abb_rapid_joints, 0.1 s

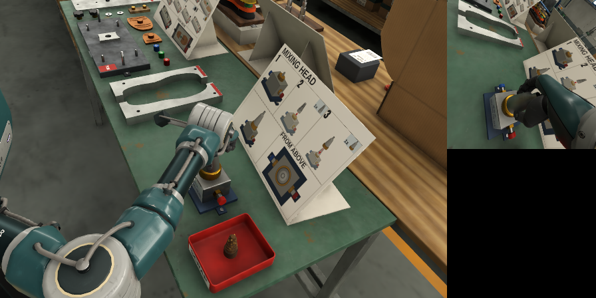R joints 95 40 -90 97 99 -56 -8, 553 -11 123, -1 0 -100, 43 90 0, 34, tips 12 23 124, 24 72 125, 7 72 124, -10 40 59, -21 39 54. Torso joints 581. Camera 421 -574 723, 20 69 -70, 98 -20 7
MoveAbsJ [94.8,39.9,-90.0,97.5,99.2,-56.1,-7.9], vmax, fine, tool0;
g_MoveTo 33.6;
Set_thumb [12.2,23.3,123.9];
Set_index [24.2,71.7,125.1];
Set_middle [6.5,71.9,124.5];
Set_ring [-9.8,39.7,59.4];
Set_little [-21.2,39.5,53.9];
Set_torso [580.6];

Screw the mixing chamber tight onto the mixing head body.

MoveAbsJ [99.6,40.0,-96.0,105.2,81.2,-54.4,28.0], vmax, fine, tool0;
g_MoveTo 18.7;
Set_thumb [20.5,63.2,106.8];
Set_index [21.1,48.9,118.2];
Set_middle [5.7,51.3,116.5];
Set_ring [-9.9,40.3,57.6];
Set_little [-21.1,40.5,52.3];
Set_torso [581.8];
